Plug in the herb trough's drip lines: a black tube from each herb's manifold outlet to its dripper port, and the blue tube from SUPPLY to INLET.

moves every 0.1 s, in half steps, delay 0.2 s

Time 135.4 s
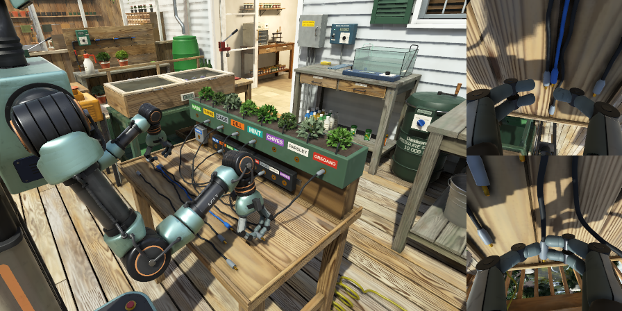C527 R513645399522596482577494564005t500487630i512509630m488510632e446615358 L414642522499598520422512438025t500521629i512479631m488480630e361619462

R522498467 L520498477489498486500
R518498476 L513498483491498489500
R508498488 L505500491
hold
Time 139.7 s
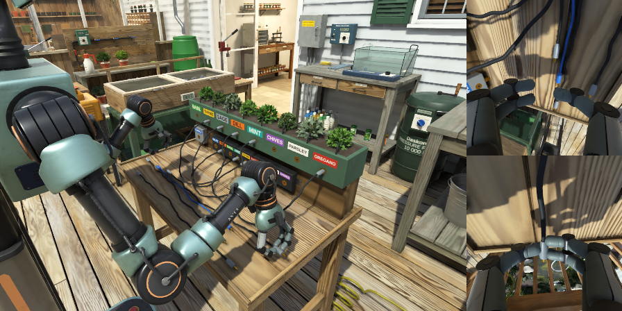C527 R525645385522596483577494564005t500487630i512509630m488510632e457611343 L418628516513594531426530440025t500521629i512479631m488480630e364619453

L502560501487498521500
L499552502492498520500
L499536504496498513500
L498518501498498506500
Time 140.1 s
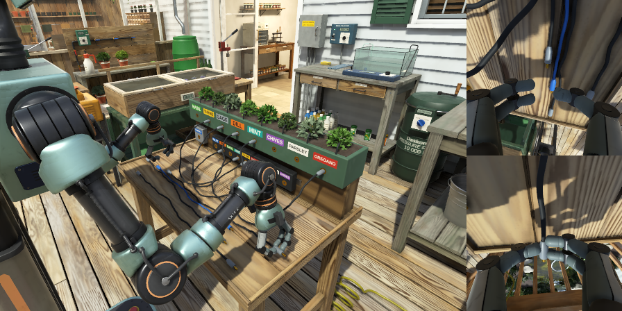C527 R525645385522596483577494564005t500487630i512509630m488510632e457611343 L418638515501597524424517437025t500521629i512479631m488480630e365619454

hold
L496498499500500500500
hold
L498496499
L498486499501502496500
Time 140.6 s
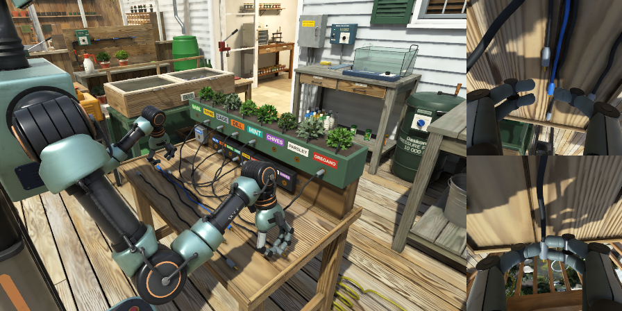C527 R525645385522596483577494564005t500487630i512509630m488510632e457611343 L418642516497597523424512437025t500521629i512479631m488480630e366619454

L498470499505502491500
L496450499509504484500
L496438499511506478500
L496442499510506480500
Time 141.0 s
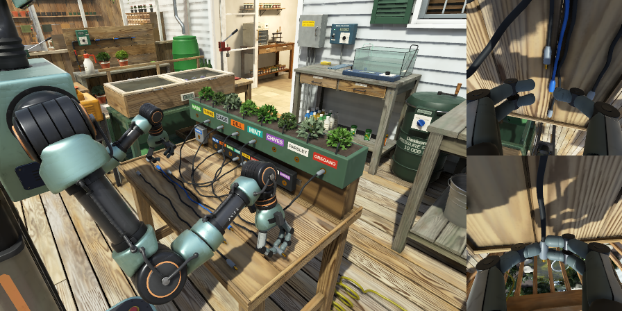C527 R525645385522596482577494564005t500487630i512509630m488510632e457611343 L418636516503597526424519438025t500521629i512479631m488480630e365619454

L496458499508504488500
L498480499504502495500
hold
hold
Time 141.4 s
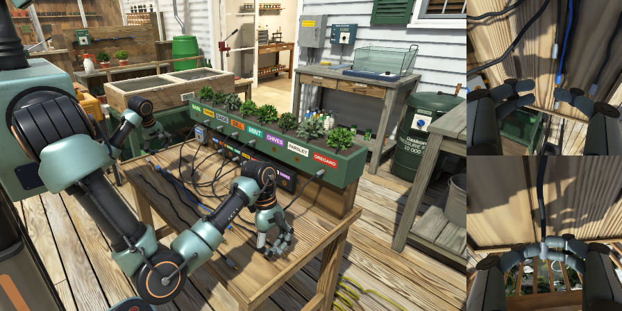C527 R525645385522596483577494564005t500487630i512509630m488510632e457611343 L418628515513594531424530442025t500521629i512479631m488480630e364619453

L498498501
B500499500
L498498499 B500492500
B500480500
